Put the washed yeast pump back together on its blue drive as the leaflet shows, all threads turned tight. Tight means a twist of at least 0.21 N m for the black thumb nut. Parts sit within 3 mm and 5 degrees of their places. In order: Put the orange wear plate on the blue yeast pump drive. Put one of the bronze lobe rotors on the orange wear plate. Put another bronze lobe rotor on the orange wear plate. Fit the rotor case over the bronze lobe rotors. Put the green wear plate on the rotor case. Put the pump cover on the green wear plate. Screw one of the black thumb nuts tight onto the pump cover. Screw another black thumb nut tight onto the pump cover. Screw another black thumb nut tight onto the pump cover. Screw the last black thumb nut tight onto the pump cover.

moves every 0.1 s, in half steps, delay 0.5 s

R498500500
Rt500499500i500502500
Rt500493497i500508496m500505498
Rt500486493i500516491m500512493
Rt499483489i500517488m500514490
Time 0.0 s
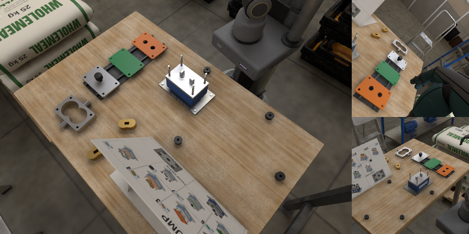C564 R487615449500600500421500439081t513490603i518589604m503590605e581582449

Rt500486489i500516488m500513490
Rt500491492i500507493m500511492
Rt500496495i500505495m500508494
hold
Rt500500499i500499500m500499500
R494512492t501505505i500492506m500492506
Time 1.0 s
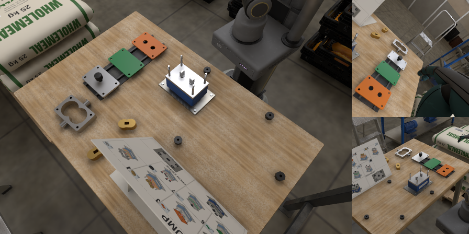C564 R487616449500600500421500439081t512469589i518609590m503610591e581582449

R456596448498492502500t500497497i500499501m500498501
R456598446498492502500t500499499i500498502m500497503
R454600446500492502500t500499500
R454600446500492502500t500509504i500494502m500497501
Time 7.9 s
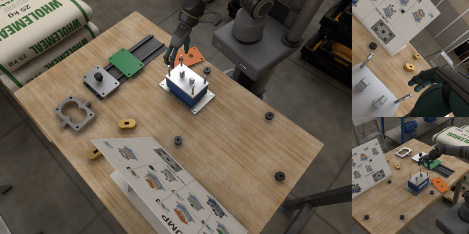C564 R499649378499600499431498428067t511502606i520582605m503582604e576582445

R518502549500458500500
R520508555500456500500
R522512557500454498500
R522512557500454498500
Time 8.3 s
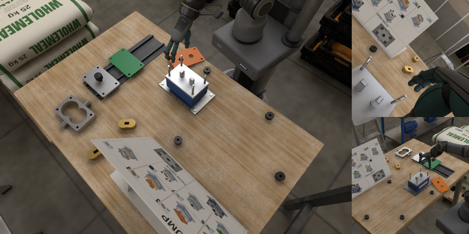C564 R499643380498600499435498424067t511502606i520582605m503582604e578582446

R520514555500456500500
R518516553502456500500
R518520549502456500500
R516524543502456498500
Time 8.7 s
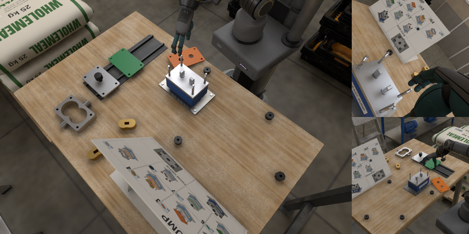C564 R503644389498600498457498410067t511502606i520582605m503582604e580582449

R513528536500456498500
R509532528500456498500
R505536520500456500500
R503544514502456500500
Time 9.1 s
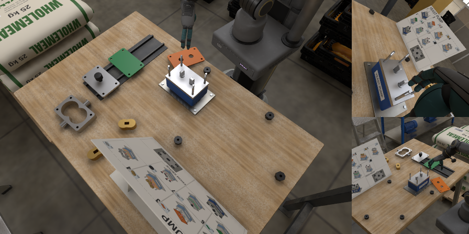C564 R507646399499600498484498401067t511502606i520582605m503582604e581582452

R502552508502456500500
R500556506502460500500
R500554504500466500500
R500552502500478500500
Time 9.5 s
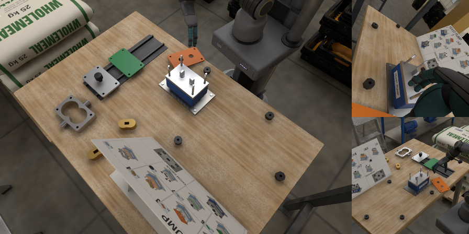C564 R510651405500600497512497401067t511502606i520582605m503582604e577582450

R500548502
R500532500
hold
hold
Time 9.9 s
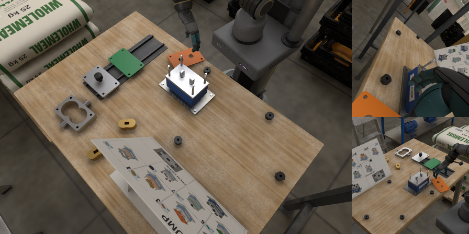C564 R510661407501600498538498407067t511502606i520582605m503582604e568582445

R498500500
hold
Rt502491498i498503500m501503501
Rt502486497i498504501m501508501
